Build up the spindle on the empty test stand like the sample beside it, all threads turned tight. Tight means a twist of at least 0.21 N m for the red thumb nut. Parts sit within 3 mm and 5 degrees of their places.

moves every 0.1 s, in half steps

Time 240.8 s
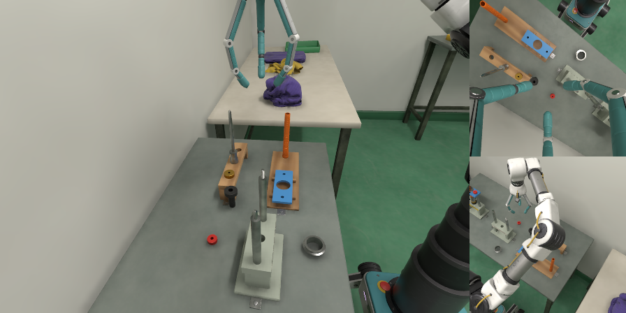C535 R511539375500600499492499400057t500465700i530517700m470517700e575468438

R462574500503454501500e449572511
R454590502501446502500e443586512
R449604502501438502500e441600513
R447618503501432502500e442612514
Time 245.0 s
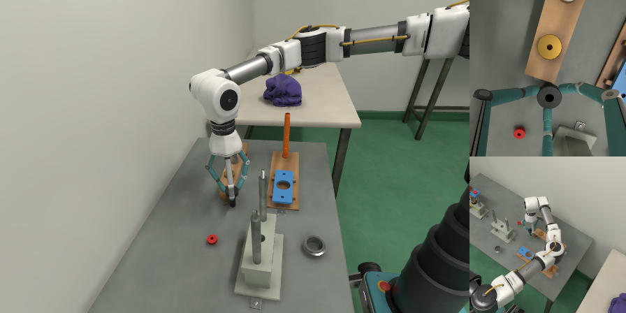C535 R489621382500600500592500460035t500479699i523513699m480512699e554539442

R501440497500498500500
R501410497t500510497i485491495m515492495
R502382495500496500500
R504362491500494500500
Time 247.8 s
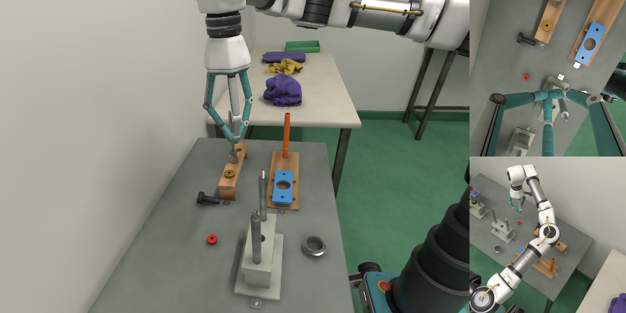C535 R495566364500600500595500469000t500494700i505503700m496503701e550512432

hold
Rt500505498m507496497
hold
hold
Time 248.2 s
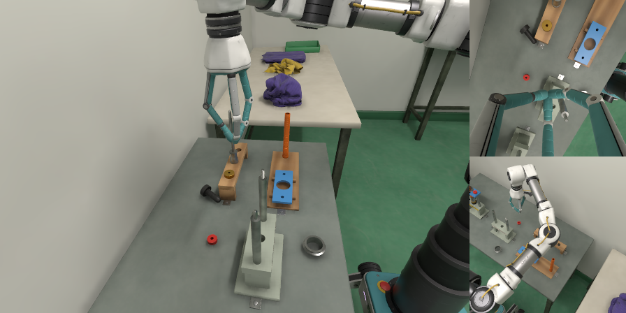C535 R495566364500600500595500469000t500495700i505503700m496503701e550512432

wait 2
Ri494496497
Rt500504498
R496504505500492500500t500499499i499499498m502499498
R487514514500482500500t500483500i513507500m487508500
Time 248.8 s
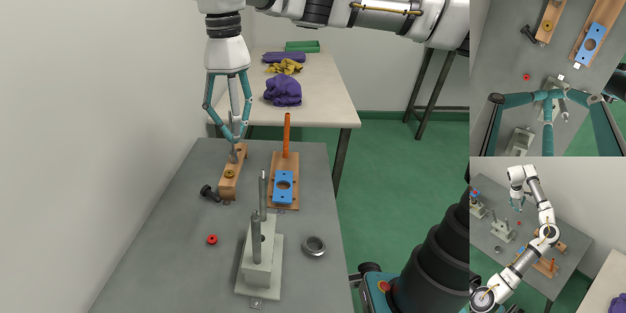C535 R495566365500600500596500471000t500493699i506503699m495503700e550512432

R475526526500468500500t500470500i525515500m474516500
R468534537500460500500t500471500i527516500m472516500
R463538542499454498500i517510500
R461540543499450498500
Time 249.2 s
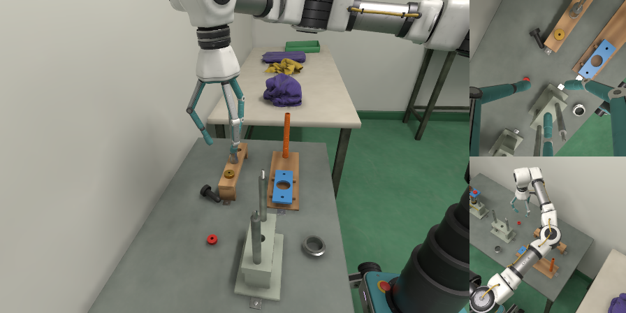C535 R490572371501600500600499492064t500461699i533519700m467519700e550515433

R460542544497448499500i501501500m499500500
R461542545498448501500
R461542545498450501500
R461542545498450501500
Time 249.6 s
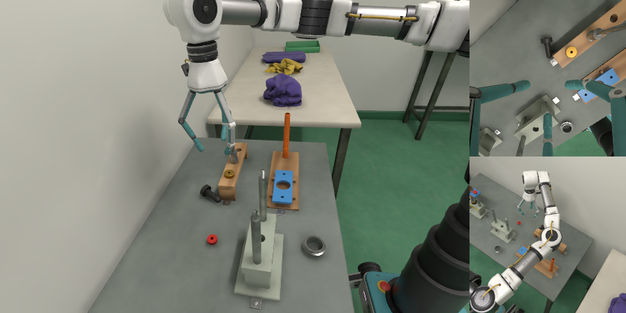C535 R483579378502600499598499521064t500461699i533519700m467519700e551519435

R461542543498450501500
R461546543500448500500
R463548542500448500500
R464550539498448501500
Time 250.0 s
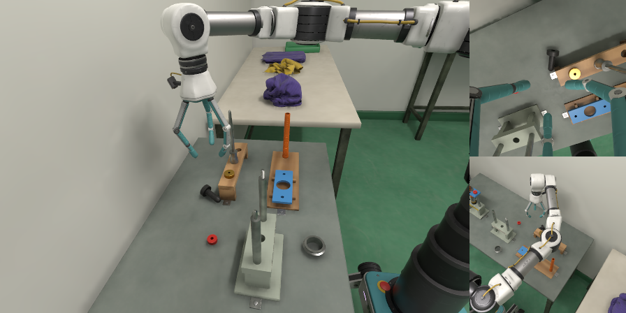C535 R477586385503600499588498547064t500461699i533519700m467519700e550522434

R466552538498450501500
R468554537498450501500
R468554535498450501500
R471558531498448501500
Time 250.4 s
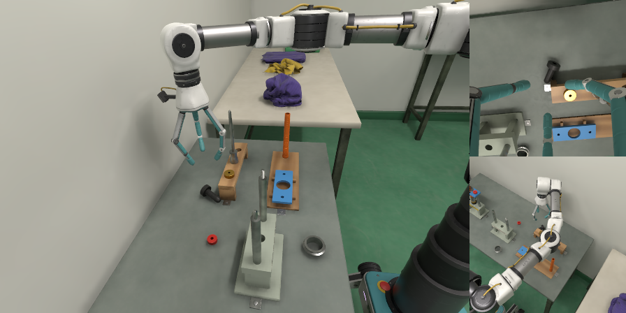C535 R471595392503600498572499570064t500461699i533519700m467519700e549526433

R475560529498448501500
R475562526498448501500
R479566525498450501500
R482568521498450501500
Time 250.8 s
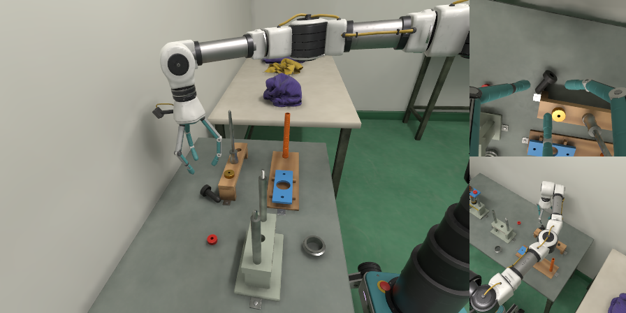C535 R467606396504600497549500587064t500461699i533519700m467519700e548531430

R486570516498450501500
R490570512496448502500
R493566508496454502500
R497562504498460501500
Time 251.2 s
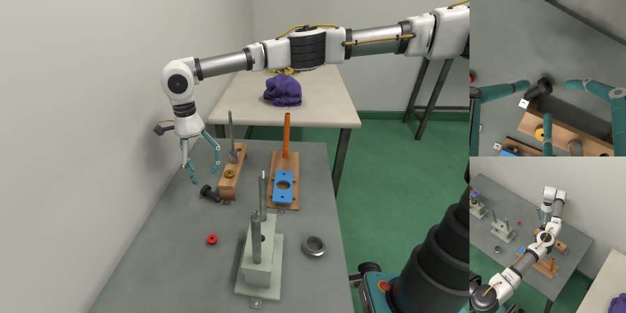C535 R465617398504600497524502597064t500461699i533519700m467519700e548537427

R500544500498472501500
hold
hold
hold
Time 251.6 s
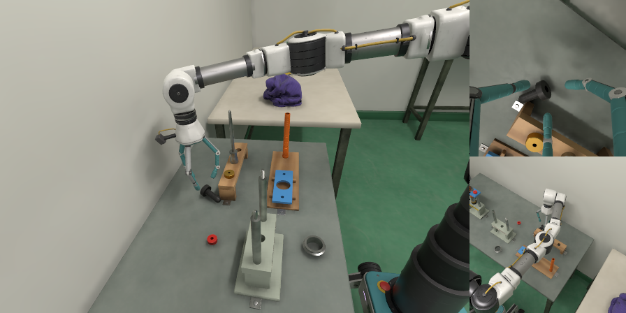C535 R465622399504600496514503599064t500461699i533519700m467519700e548540425

R504498498
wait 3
R504496498
R504496500
hold
hold
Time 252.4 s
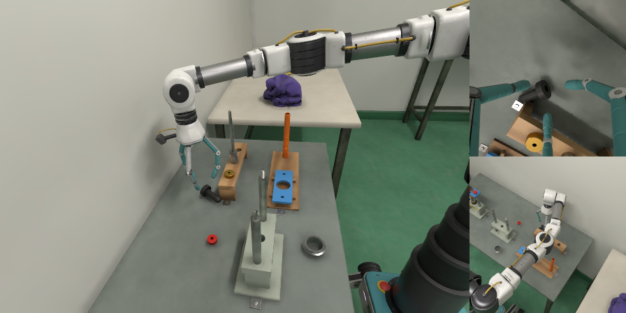C535 R465622399504600496514503599064t500461699i533519700m467519700e548540425

hold
R501508497500502500500
R501520497500504500500
R502536495
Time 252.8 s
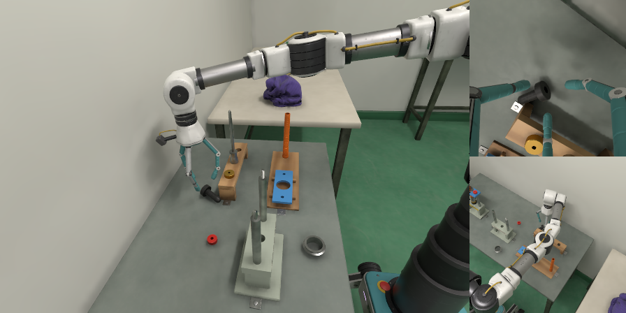C535 R465624399504600496516503599064t500461699i533519700m467519700e548541425

R503544496
R503544496
R503536496
R504522498
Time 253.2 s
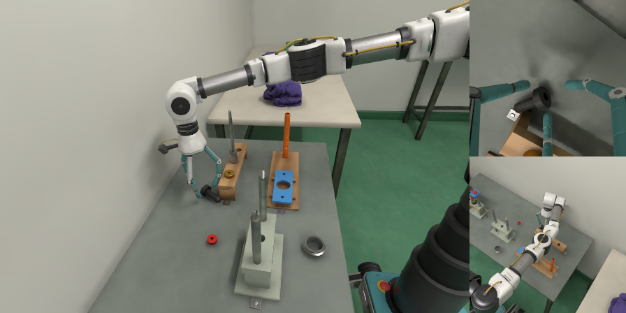C535 R464631398505600496516503599064t500461699i533519700m467519700e548544423

hold
hold
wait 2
Rt500505500i495497500m505497500
Rt500511500i490494500m510494500
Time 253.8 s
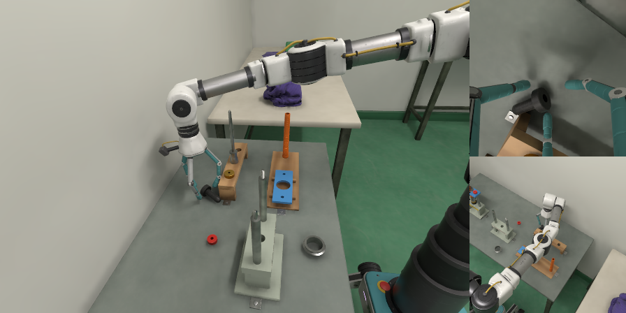C535 R464632399504600496516503599062t500462699i533519700m468518700e548545422

Rt500512500i490494500m511494500
Rt500510500i495497500m505497500
Rt500500501i495497500m500500499
Rt500502499i496498499m505496498
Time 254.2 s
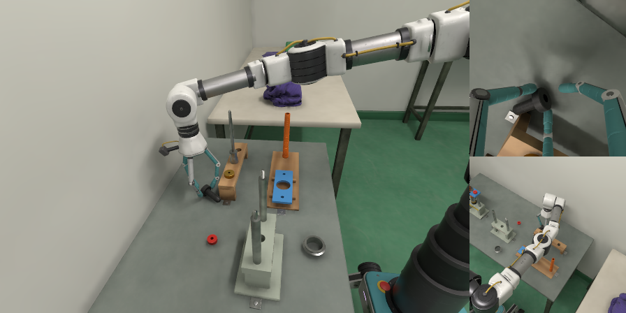C535 R465632398504600496516503599043t500473700i523513700m475515700e548545422

Rt500503499i495497499m508494498
Rt500505499i496498499
R504488498
R504472498t500505499
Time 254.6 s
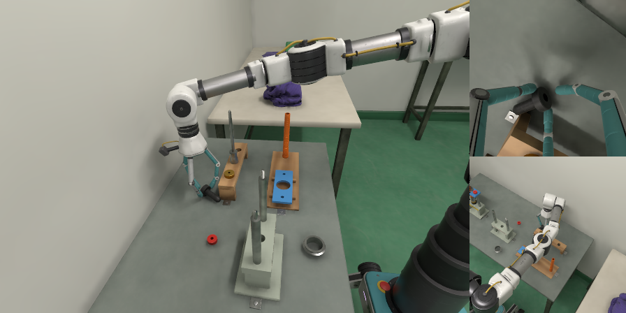C535 R465632399504600496516503599037t500472700i518510699m477514700e548545422

R504454498
R504440498
R503436496
R503438496m504493499
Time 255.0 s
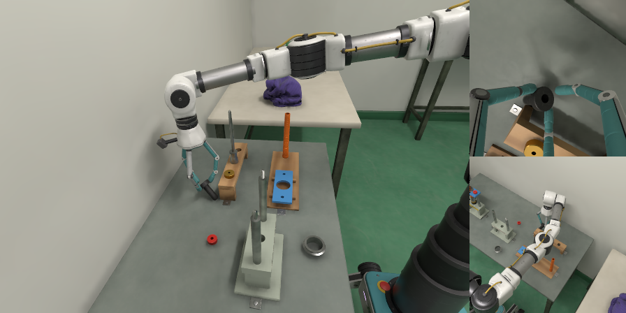C535 R465624399504600496516503599037t500473700i517510699m478515700e548541425

R503450496
R504468498
hold
R504492498
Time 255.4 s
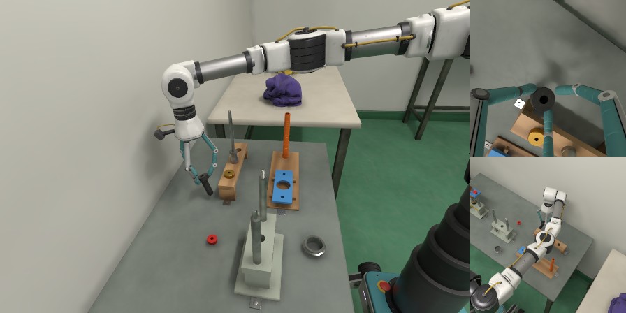C535 R464619399504600496516503599037t500473700i517510699m477514700e548538426

hold
hold
R504476498503504501500
R504452498503506501500
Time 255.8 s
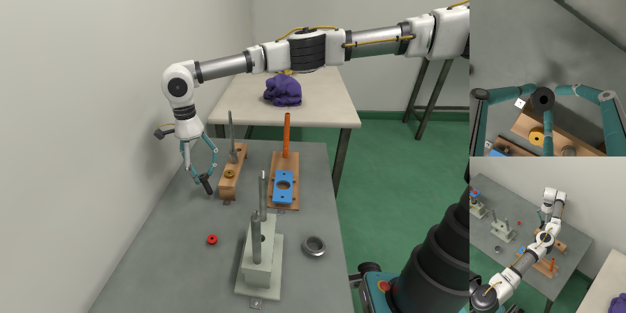C535 R464618399504600496517503599037t500473700i517510699m477514700e548538426

R504416495503510501500
R507386492503514501500
R512366485504518503500
R520360474505518502500
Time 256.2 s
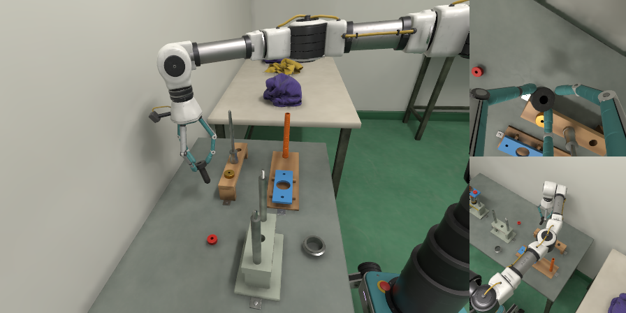C535 R465603398503600498523501597037t500473700i517510699m477514700e548530428

R532362458505518502500
R540368443505518502500
R552380428505518502500
R560390417504518503500
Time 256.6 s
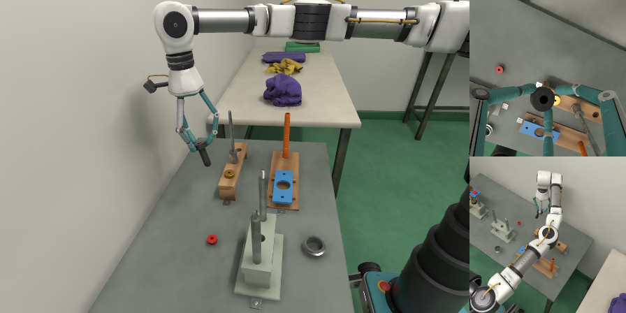C535 R470582390502600500533499594037t500473700i517510699m477514700e549519430

R568402406504520503500
R572412399504520503500
R577424392505518502500
R579434389505518502500
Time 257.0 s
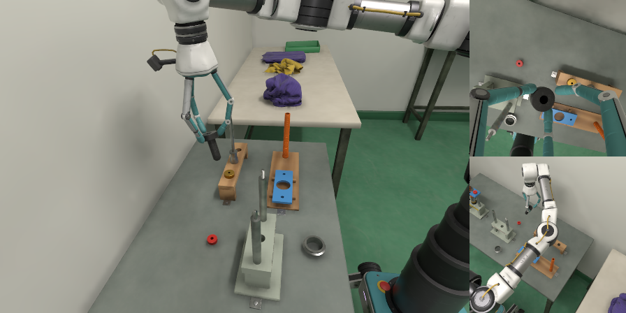C535 R481568375500600503543498590037t500473700i517510699m477514700e549512428

R580442386504518503500
R583452382504518503500e497458456
R585466381504518503500e496460450
R583484382504518503500e496470450
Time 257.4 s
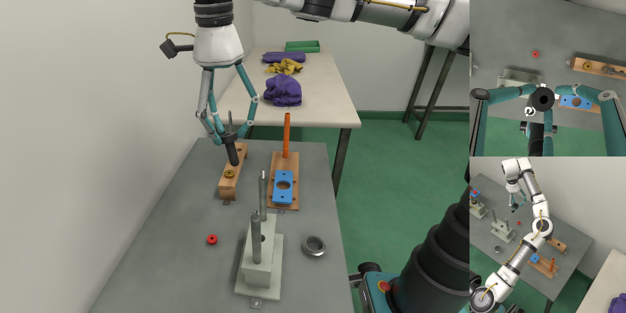C535 R493560357498600505552496585037t500473700i517510699m477514700e549505421

R574520396504520503500e492496455
R559558415501518502500e489518465
R541596445501516502500e485544481
R523622470501514502500
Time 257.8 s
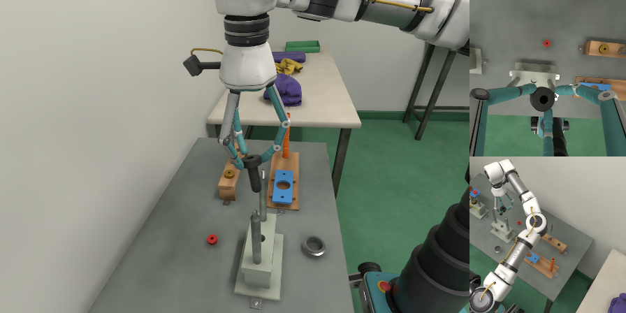C535 R503567343497600507560496580037t500473700i517510699m477514700e547506415

R510634488501510502500
R504632495
R504610498
R504582498
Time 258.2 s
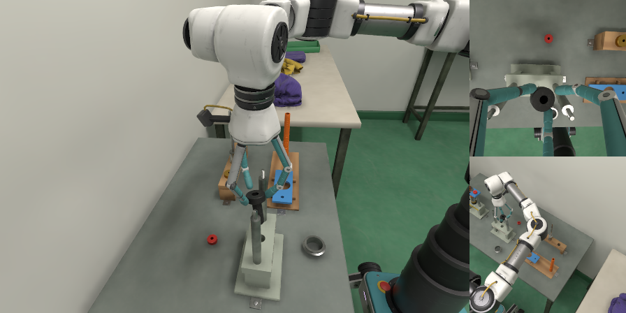C535 R504588342497600508564495577037t500473700i517510699m477514700e545517416

R504548498
hold
hold
hold
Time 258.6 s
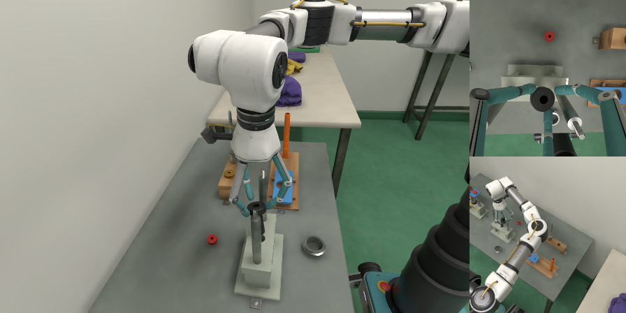C535 R504594342497600508564496577037t500473700i517510699m477514700e545520416

R501498497
hold
R501500497
R502506495
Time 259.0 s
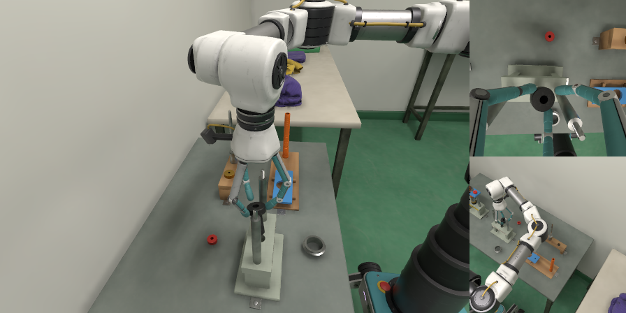C535 R504594342497600508564496577037t500473700i517510699m477514700e545520416

R502512495
R502514495
R500516496
R501518497
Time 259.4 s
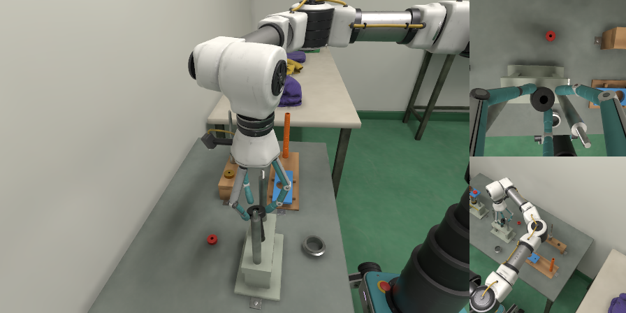C535 R504597341497600508564496577037t500473700i517510699m477514700e545522416

R503518494
R506510490
R507504483
R509502479
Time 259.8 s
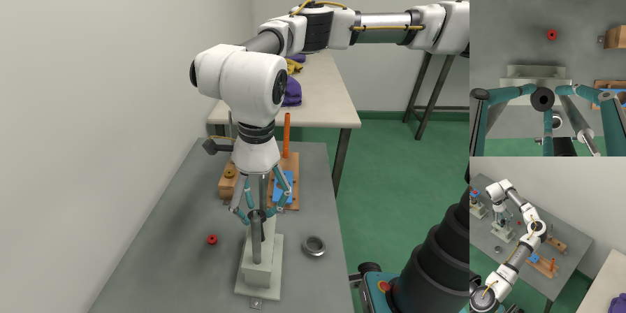C535 R504599340497600508564496577037t500473700i517510699m477514700e545523415

R509506479
R509514482
R506524486
R504536491
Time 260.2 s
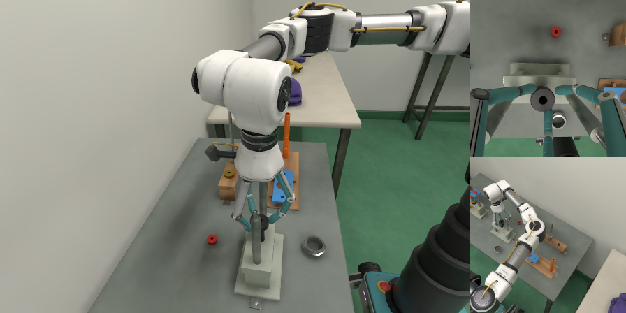C535 R506602338497600508564496577037t500473700i517510699m477514700e544524413

R502542495
R501544497
R501538497
R503528496
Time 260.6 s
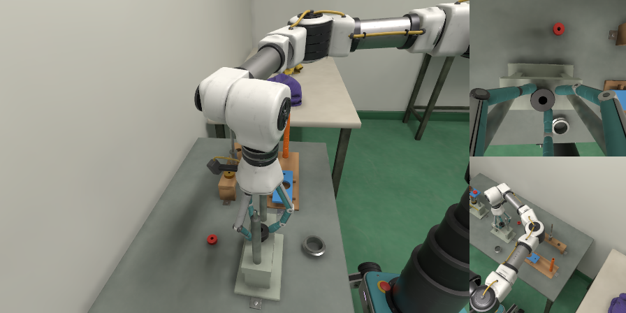C535 R506609337497600508564496577037t500473700i517510699m477514700e544528412

R503518496
hold
R502502499
hold
hold
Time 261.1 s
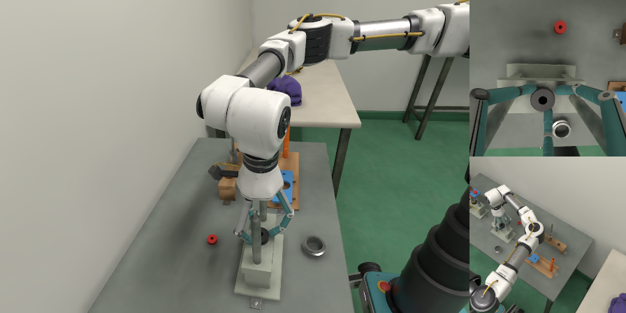C535 R506611337497600508564496577037t500473700i517510699m477514700e544529412

hold
Rt500497500i504502501m497502500
hold
hold
Rt500497500i503502500m496502500
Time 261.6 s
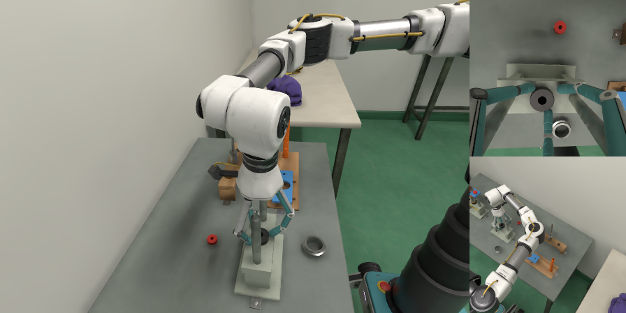C535 R506611337497600508564496577043t500470700i521512699m475516700e544529412

Rm496502501
Rt500497500i503501500m496502501
Rt500497500i503502500m496502501
Rt500497500i503502500
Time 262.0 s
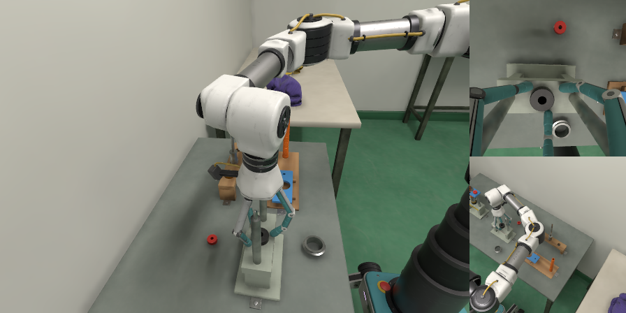C535 R506611337497600508564496577051t500466700i525514699m472517700e544529412

Rt500497500i503502500
Ri503502500m497501500
Ri503502500
Ri503502500
Ri503501500
Ri502501500m499500500
hold
Rm500500501
R501500497m501500501
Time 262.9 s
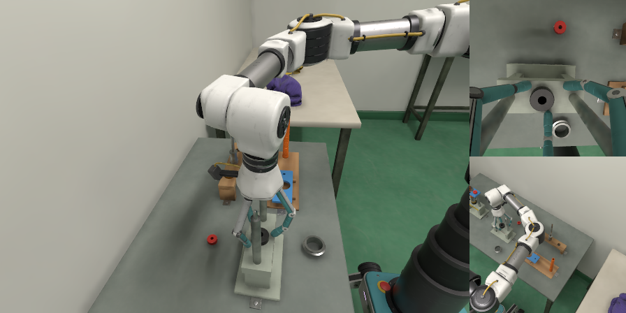C535 R506611337497600508564496577058t500463700i530518699m471518700e544529412

hold
R501502497
hold
Rm500499500
Rm499499499
Rm498499499
R499492498t500505500i497498500m501498499
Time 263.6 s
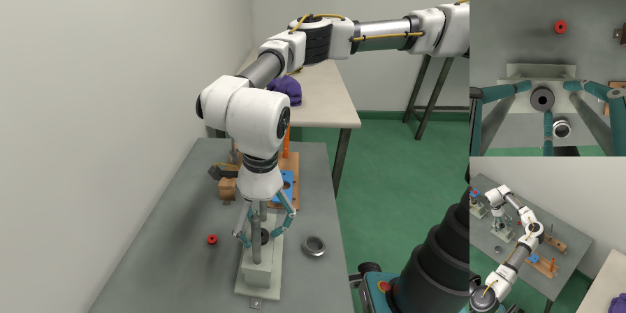C535 R506611337497600508564496577057t500464700i530518699m471517699e544529412

R501472497t500513497i484491496m517489495
R502442499t500531490i461478485m540477484
R502406499t500542484i449471474m552470473
R499380498498500501500t500525491i472484487m535477483
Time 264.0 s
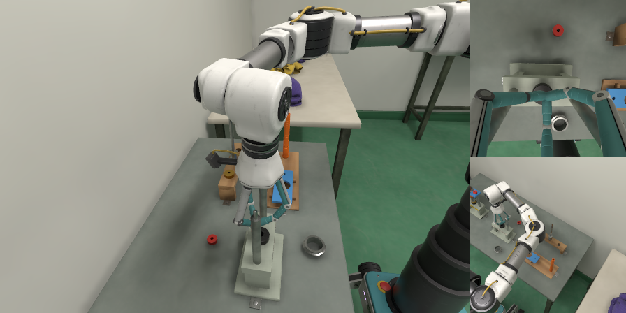C535 R505602337497600508564496577000t500492691i504498690m497500691e544526412

R501366497497498499500t500477508i524517510m477515509
R502360499
R501356502499498498500
R498366517499498498500
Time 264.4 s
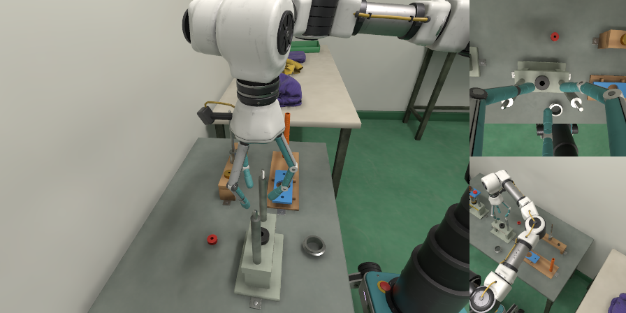C535 R505580337497600506563497578048t500469699i526515700m474515700e545515413

R490386541499498498500
R482420573497498499500m499501500
R472458602
R468492620497498499500
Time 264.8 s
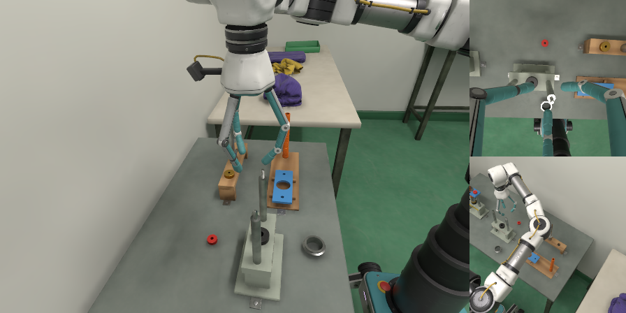C535 R502568349498600505562498578050t500469699i527515700m473516700e548508420

R466518629
R466536629499498498500
R465546627499498498500
R467554623
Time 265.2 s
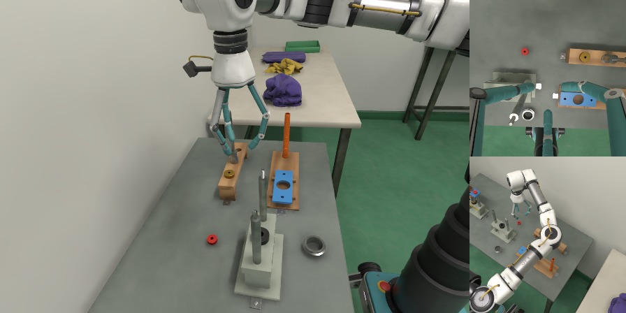C535 R496573370499600503561498579050t500469699i527515700m473516700e552512435

R468562620497498499500
R469570613
R471580608497498499500
R474592597
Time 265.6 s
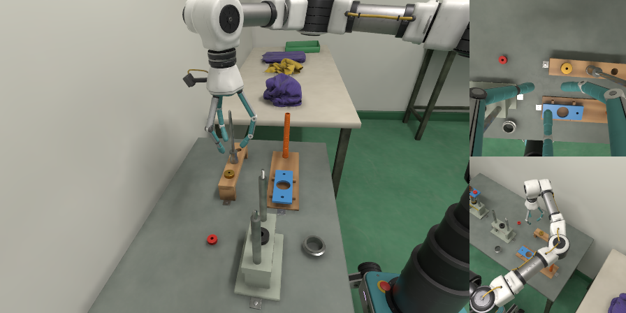C535 R491585388499600502560499580050t500469699i527515700m473516700e556518446

R477604586499500498500
R482612570497500499500
R487618552497498499500
R492610536
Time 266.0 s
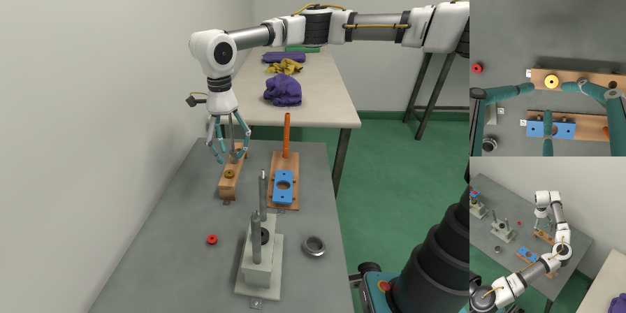C535 R488603400500600500560500580050t500469699i527516700m473516700e559528452

R498590517
R499562507
hold
hold
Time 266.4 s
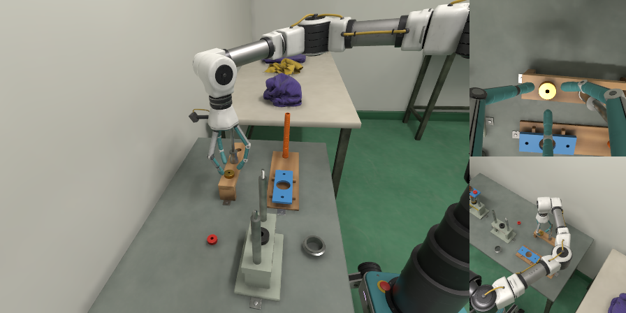C535 R487614402500600500560500580050t500469699i527516700m473516700e560534453

hold
hold
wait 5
R503508496
R503522496
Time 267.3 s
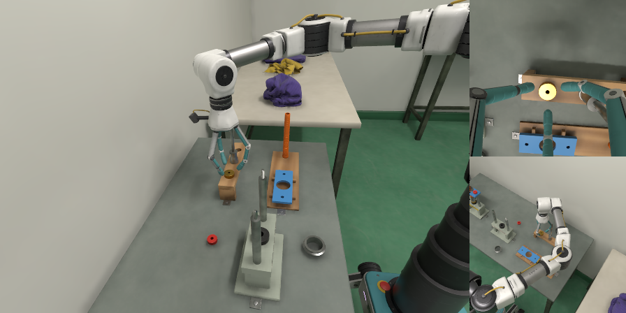C535 R487614401500600500560500580050t500469699i527516700m473516700e560534453

R504532495
R503534496
R503524496
hold
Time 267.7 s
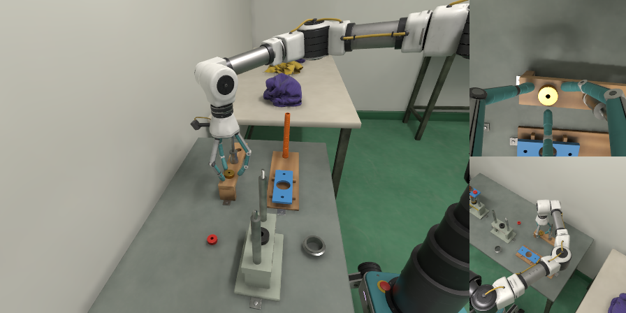C535 R487619401500600500560500580050t500469699i527516700m473516700e560537452

hold
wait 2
Rt500505500i495497500m505497500
hold
Rt500505500m505497500
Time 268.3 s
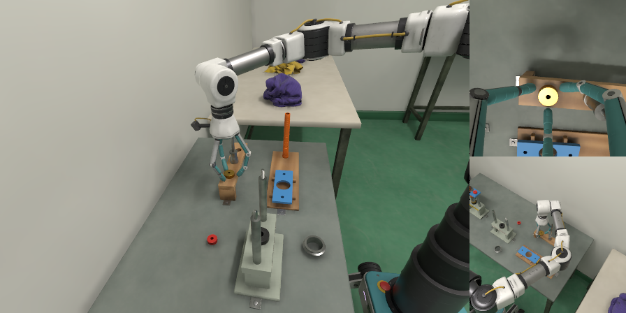C535 R487620401500600500560500580042t500473699i524513700m477514700e560537452

Rt500505500i495498500m505497500
Rt500505500i495498500m505497500
Rt500505500i495497500m501499500
Rt500505500i495497500
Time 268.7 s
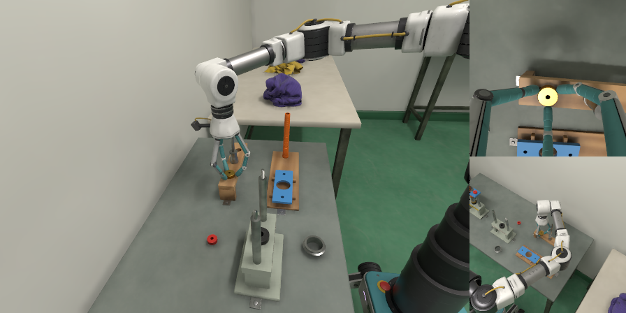C535 R488620401500600500560500580033t500478700i519512700m479512700e560537452

Rt500502499i497498498m505497498
R501498497t500506498i492495497m511494497
Rt500505498m509495497
R501488497t500506498i491494497
